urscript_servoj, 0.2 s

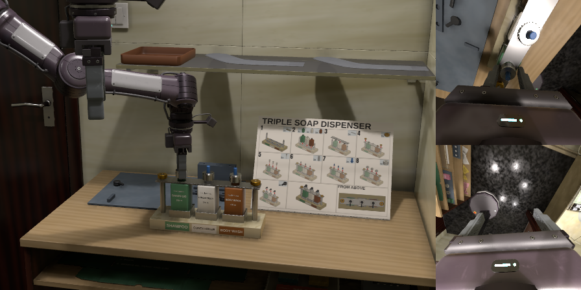R joints 1 135 -6 105 -72 42 109, 389 -470 538, 0 0 -100, 0 -100 0, 110. L joints 49 -8 34 39 75 -60 89, 584 311 162, -1 -1 -100, 0 -100 1, 41. Torso joints 928. Base. Camera 424 -1346 721, 15 95 -28, 99 -16 1
servoj([0.0118, 2.3508, -0.0984, 1.8258, -1.2510, 0.7296, 1.9022]) # right
rq_move(0) # right
servoj([0.8624, -0.1406, 0.5862, 0.6805, 1.3104, -1.0431, 1.5592]) # left
rq_move(160) # left
set_torso([0.928])
set_base([0.000, 0.000, 0.0000])

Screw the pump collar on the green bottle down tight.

servoj([0.8652, -0.1372, 0.5864, 0.6745, 1.3080, -1.0427, 1.5626]) # left
rq_move(194) # left
